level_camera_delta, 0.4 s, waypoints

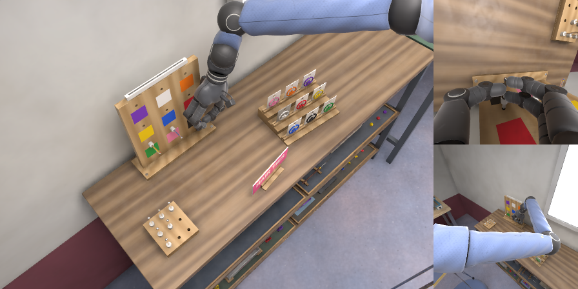R -94 955 713, -30 94 -18, -71 -35 -62, 0, tips 0 -11 159, 15 10 161, -15 9 160. Base. Camera 1069, -4 83 55, 100 5 0

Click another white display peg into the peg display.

R494504505500500500500t500511492i500490494m500491495 B500500500
